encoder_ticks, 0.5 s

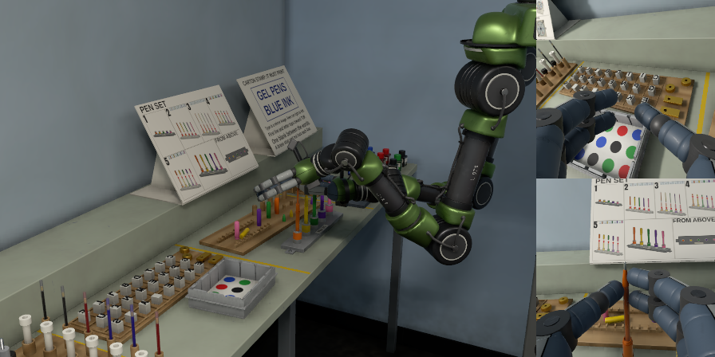R joints -61 14 94 -50 -30 133, 529 258 1037, 100 -1 1, -1 -100 6, 2, tips 0 -10 146, 12 10 147, -12 9 147. L joints 37 6 134 40 -93 62, 540 463 1070, 77 49 -42, 37 -87 -34, 15, tips 0 17 146, 12 -16 146, -12 -16 147. Torso joints 575. Base. Camera -95 1711 1545, 42 -85 -30, -90 -44 0
1349,2213,3122,1485,1709,3562,2,0,-10,146,12,10,147,-12,9,147,2464,2115,3578,2500,987,2749,15,0,17,146,12,-16,146,-12,-16,147,575,0,0,2048

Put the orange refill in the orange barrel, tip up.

1349,2202,3061,1376,1751,3685,0,0,-8,145,12,8,146,-12,7,146,2464,2115,3578,2500,987,2749,16,0,17,146,12,-16,147,-12,-16,147,575,0,0,2048
